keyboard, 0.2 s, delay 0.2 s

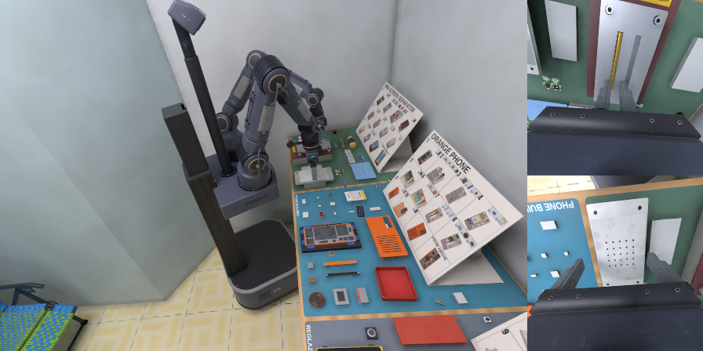R 95 690 961, 0 100 0, 4 0 100, 106. L 157 663 1176, 0 100 0, -5 0 100, 14. Base. Camera 766, -11 57 81, 98 19 0

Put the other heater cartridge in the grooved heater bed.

L> d27 r2 w19 q16
